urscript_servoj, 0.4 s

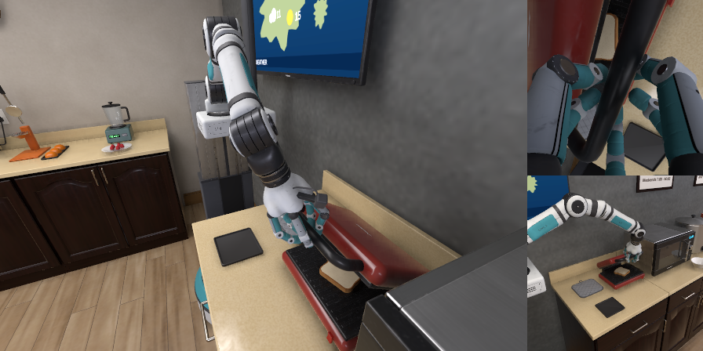R joints 8 56 65 28 57 105, 774 5 1141, 14 38 -91, -58 -72 -39, 34, tips 0 -24 147, 27 -7 148, 13 19 146, -16 23 148, -23 -8 147. Torso joints 917. Camera 1127 -221 1492, -84 31 -45, 37 93 -5
servoj([0.1346, 0.9827, 1.1269, 0.4945, 0.9971, 1.8252])
rq_move(200)
set_thumb([0.000, -0.024, 0.147])
set_index([0.027, -0.007, 0.148])
set_middle([0.013, 0.019, 0.146])
set_ring([-0.016, 0.023, 0.148])
set_little([-0.023, -0.008, 0.147])
set_torso([0.917])

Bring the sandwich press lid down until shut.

servoj([0.1953, 1.1283, 1.0564, 0.5361, 0.9637, 1.7177])
rq_move(198)
set_index([0.025, -0.011, 0.147])
set_middle([0.014, 0.020, 0.147])
set_ring([-0.017, 0.022, 0.148])
